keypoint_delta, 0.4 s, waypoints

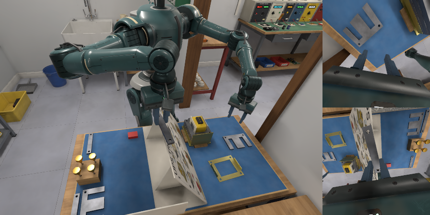R 14 378 370, 0 100 0, -94 0 -34, 19. L 399 589 603, 0 100 0, -75 0 66, 50. Base. Camera 693, 3 66 75, 100 -4 0

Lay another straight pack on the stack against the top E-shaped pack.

R562587612490500495510500502 L500500500 B500500500
